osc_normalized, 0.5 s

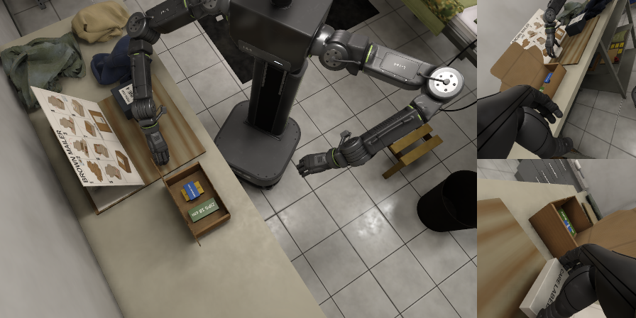R 510 -223 883, 22 -10 -97, 44 90 0, 77, tips 13 -8 104, 17 82 106, 3 82 105, -11 82 102, -23 78 91. L 351 299 1036, 0 0 -100, -47 88 0, 30, tips 13 -18 104, 18 -61 106, 3 -61 105, -10 -61 102, -23 -63 92. Base. Camera 840 242 2189, -32 -14 -94, -47 88 3

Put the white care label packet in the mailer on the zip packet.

[0.070, 0.414, 0.341, -0.009, 0.005, -0.340, -0.55, 0.000, 0.000, 0.000, 0.000, 0.000, 0.000, 0.000, 0.000, 0.000, 0.000, 0.000, 0.000, 0.000, 0.000, 0.000, -0.001, -0.002, 0.001, 0.000, 0.000, 0.000, 0.25, 0.000, 0.000, 0.000, 0.000, 0.000, 0.000, 0.000, 0.000, 0.000, 0.000, 0.000, 0.000, 0.000, 0.000, 0.000, 0.000, 0.000, 0.000]
